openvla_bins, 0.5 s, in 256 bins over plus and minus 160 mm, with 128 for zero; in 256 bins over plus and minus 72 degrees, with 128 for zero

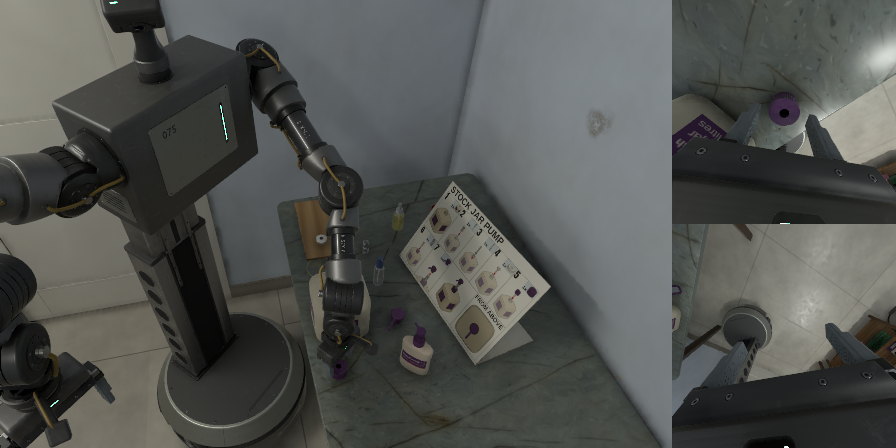R -388 300 723, 0 71 71, -56 59 -59, 110. L 7 355 1257, 0 70 71, -64 54 -54, 64. Base. Camera 1189, 0 -71 -71

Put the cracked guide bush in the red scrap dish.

128 128 128 128 128 128 255 128 55 89 127 148 148 135 128 128 128
